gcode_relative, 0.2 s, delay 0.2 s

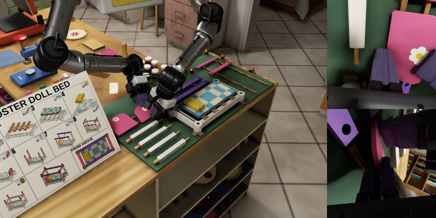R 464 -146 51, 83 -11 -54, 55 16 82, 6. L 519 -119 33, -19 -26 -95, -95 -21 25, 0. Base. Camera 1365 -548 817, -68 37 -63, 48 88 1

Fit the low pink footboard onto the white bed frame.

T1 G91 G1 X-0.6 Y-0.2 Z1.0 A0.0 B0.0 C0.0 S0.0
T2 G91 G1 X1.3 Y3.6 Z18.7 A-0.2 B0.1 C0.0 S0.1
